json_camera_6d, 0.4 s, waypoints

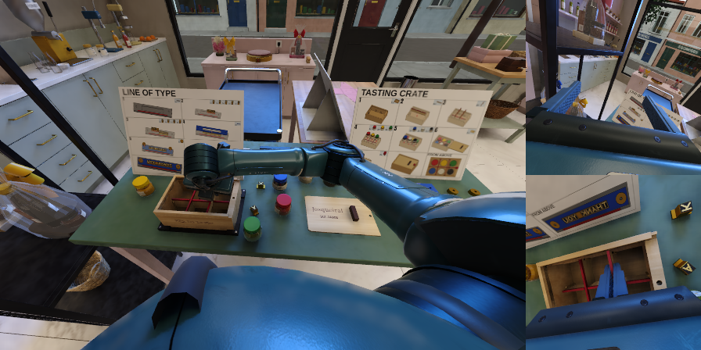R -145 49 527, -14 34 93, 98 17 8, 3. L -448 -50 25, -42 -60 68, 90 -36 24, 110. Base. Head -19 46. Camera 477, 0 -70 -72
{"right": {"position": [-0.145, 0.049, 0.527], "rotation": [0.133, -0.923, 0.361, 0.982, 0.172, 0.080], "gripper": 0.003}, "left": {"position": [-0.448, -0.050, 0.025], "rotation": [-0.103, -0.715, -0.692, 0.904, -0.358, 0.235], "gripper": 0.110}, "base": [0.000, 0.000, 0.000], "head": [-0.329, 0.799]}

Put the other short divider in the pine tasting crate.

{"right": {"position": [-0.149, 0.052, 0.528], "rotation": [0.064, -0.930, 0.362, 0.998, 0.050, -0.048], "gripper": 0.000}, "left": {"position": [-0.447, -0.050, 0.025], "rotation": [-0.102, -0.715, -0.692, 0.904, -0.357, 0.235], "gripper": 0.110}, "base": [0.000, 0.000, 0.000], "head": [-0.329, 0.799]}
